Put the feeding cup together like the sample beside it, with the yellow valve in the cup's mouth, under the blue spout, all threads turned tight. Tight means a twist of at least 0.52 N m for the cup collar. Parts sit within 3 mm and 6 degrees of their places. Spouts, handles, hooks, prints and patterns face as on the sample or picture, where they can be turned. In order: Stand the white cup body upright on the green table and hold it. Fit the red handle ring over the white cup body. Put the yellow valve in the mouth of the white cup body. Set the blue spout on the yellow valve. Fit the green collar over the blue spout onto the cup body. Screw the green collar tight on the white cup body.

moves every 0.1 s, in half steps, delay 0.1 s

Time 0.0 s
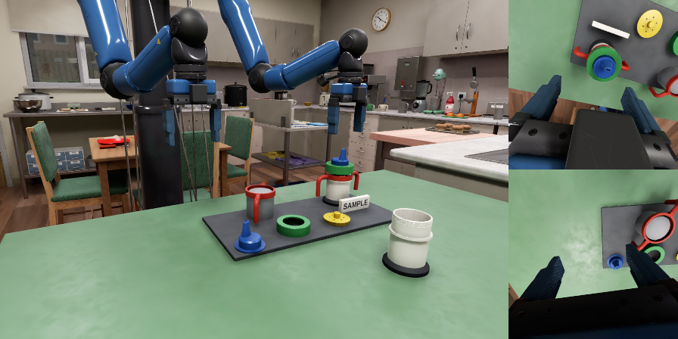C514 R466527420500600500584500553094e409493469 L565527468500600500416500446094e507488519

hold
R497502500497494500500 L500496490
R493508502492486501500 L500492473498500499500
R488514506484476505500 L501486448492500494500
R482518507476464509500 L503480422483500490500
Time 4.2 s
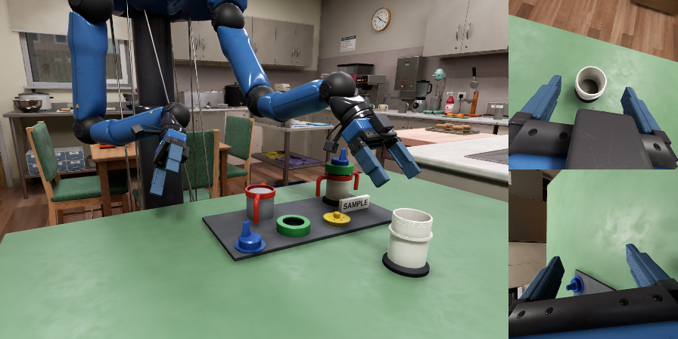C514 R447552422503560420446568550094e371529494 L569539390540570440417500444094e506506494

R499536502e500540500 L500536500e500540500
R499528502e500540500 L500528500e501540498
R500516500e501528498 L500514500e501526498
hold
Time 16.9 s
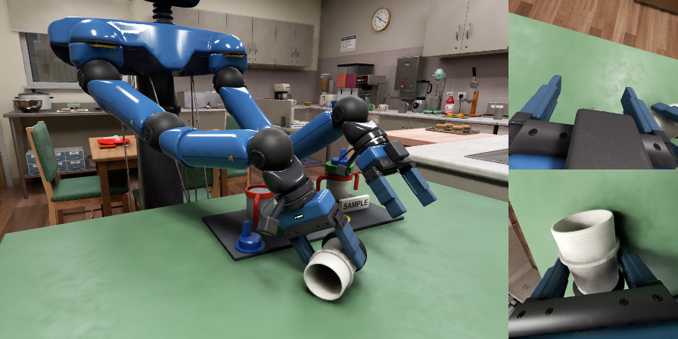C514 R537572369551585487430550552075e448522431 L575551384540570441417500444094e515542482

hold
R497500500500500500482
hold
hold
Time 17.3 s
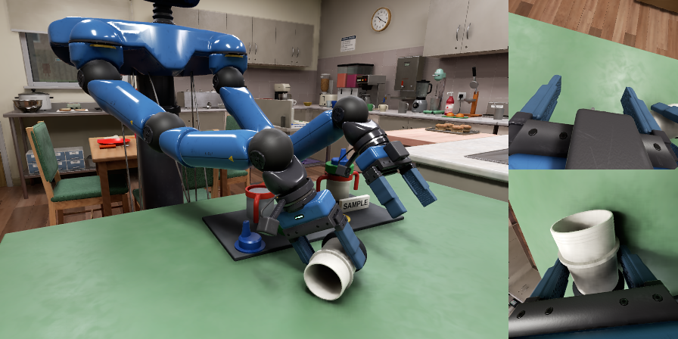C514 R537572369551585487431550552075e448522431 L575551384540570441417500444094e515542482

hold
hold
hold
hold
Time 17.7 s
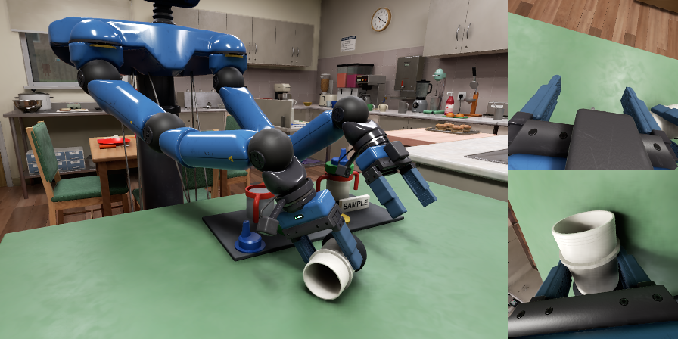C514 R537572369551585487431550552065e448523431 L575551384540570441417500444094e515542482

hold
R500498500
R500492500e501490498 L500492500e500494500
R500482500e501480498 L500482500e500482500
R500468500e500470500 L499470502e500472500
R499458502e500462500 L498462503e500464500
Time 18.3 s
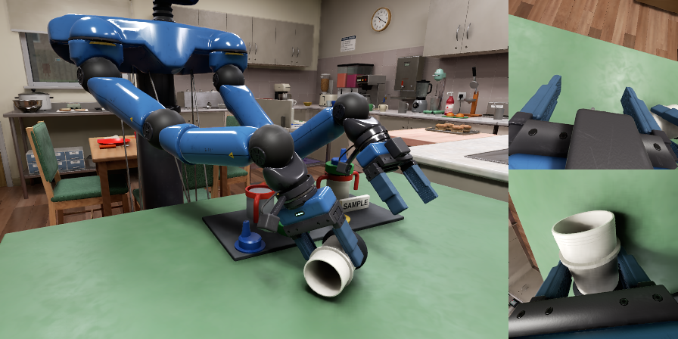C514 R537570369551585487430550552065e448520431 L575548384540570441417500444094e515540482

R499450502e500458500 L499454502e500458500
R499444502e500458500 L499446502e501454498
R499448502e500458500 L499448502e501454498
R499454502e500456500 L500452500e501456498
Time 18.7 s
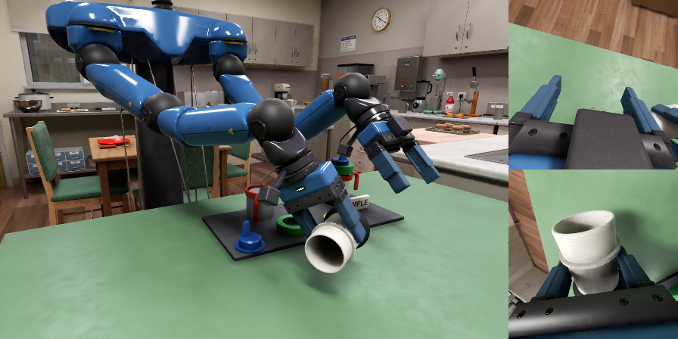C514 R537559369551585487431550552065e448512431 L575537384540570441417500444094e515531482

R500456500e500456500 L500456500e500458500
R500456500e500458500 L500458500e500460500
R499458502e500460500 L499460502e500460500
R499458502e500458500 L499458502e500460500
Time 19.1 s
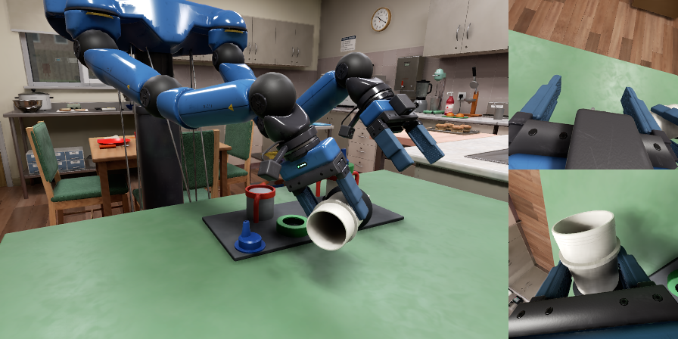C514 R537549369551585487430550552065e448502431 L575528384540570441417500444094e515521482

R499456502e500458500 L499458502e500458500
R499454502e500458500 L500456500e500458500
R499456502e500458500 L500456500e500458500
R500456500e500456500 L499458502e500458500
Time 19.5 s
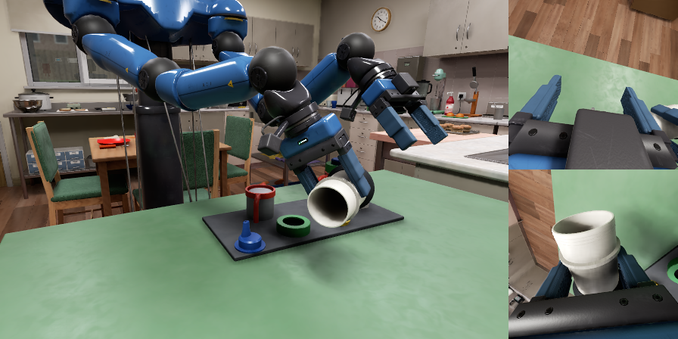C514 R537540369551585487430550552065e448493431 L575518384540570441417500444094e515512482

R500454500e500456500 L499456502e500458500
R499454502e500458500 L499454502e500458500
R499456502e498458499 L499456502e500458500
R499456502e500456500 L499458502e500458500
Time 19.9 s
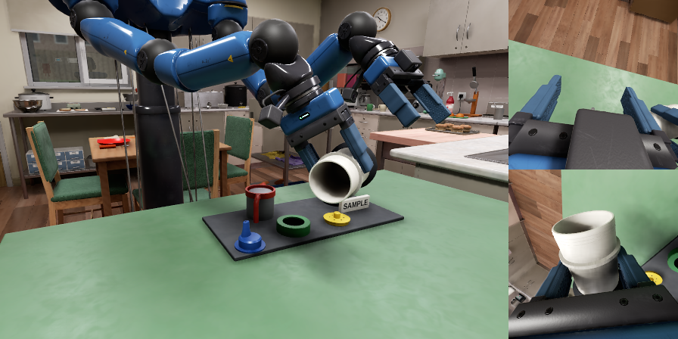C514 R537530369551585487430550552065e448483431 L575509384540570441417500444094e515503482

R500456500e500456500 L500458500e500458500
R500458500e498458499 L500458500e500460500
R499464502e498462499 L499464502e499462502
R499472502e498464499 L499472502e498468503
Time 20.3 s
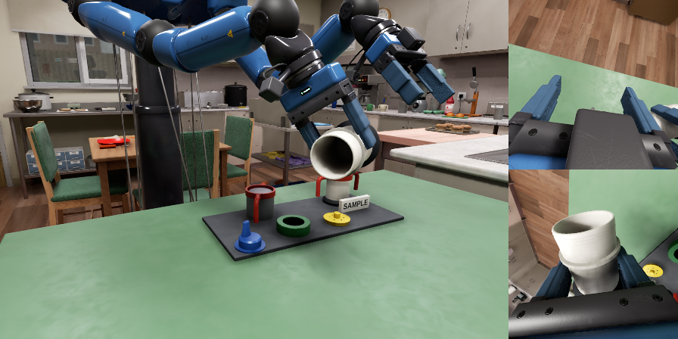C514 R537521369551585487430550552065e448474431 L575500384540570441417500444094e515493482

R499484502e500476500 L499484502e500482500
hold
hold
hold
